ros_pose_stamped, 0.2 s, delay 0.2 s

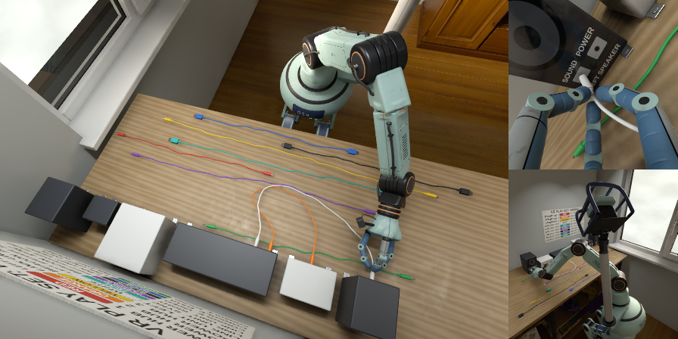R 645 315 821, 92 0 -39, -39 0 -92, 9, tips 0 -11 146, 11 6 145, -11 7 145. Base. Camera 795 49 1649, -38 -18 -91, -31 95 -6
pose: {position: {x: 0.6451, y: 0.3147, z: 0.8209}, orientation: {x: -0.589, y: 0.588, z: -0.392, w: 0.392}}
gripper: {position: 0.0086}
thumb: {thumb_x: 0.0000, thumb_y: -0.0114, thumb_z: 0.1456}
index: {index_x: 0.0110, index_y: 0.0062, index_z: 0.1452}
middle: {middle_x: -0.0110, middle_y: 0.0065, middle_z: 0.1453}
base: {forward: 0.0000, left: 0.0000, turn_left: 0.000}

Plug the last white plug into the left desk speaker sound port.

pose: {position: {x: 0.6454, y: 0.3145, z: 0.8211}, orientation: {x: -0.589, y: 0.588, z: -0.392, w: 0.392}}
gripper: {position: 0.0000}
thumb: {thumb_x: 0.0000, thumb_y: -0.0052, thumb_z: 0.1438}
index: {index_x: 0.0044, index_y: 0.0021, index_z: 0.1429}
middle: {middle_x: -0.0041, middle_y: 0.0021, middle_z: 0.1428}
base: {forward: 0.0001, left: -0.0002, turn_left: 0.000}
